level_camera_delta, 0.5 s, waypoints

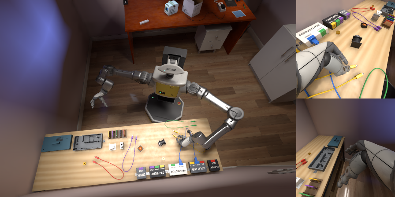R -465 1091 480, 0 82 -57, -100 0 1, 104, tips 9 -10 133, 25 112 135, 6 113 135, -11 113 131. L 232 1279 239, -31 77 55, 55 -33 77, 0, tips 17 -40 133, 18 -61 134, 7 -47 78, -11 -43 70. Base. Camera 1335, -3 89 45, 100 3 0

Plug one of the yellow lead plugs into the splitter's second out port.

R500500500i500500500m500500500r500500500 L500504500500500500508t499506502i499494502m500500503r500500502 B500500500
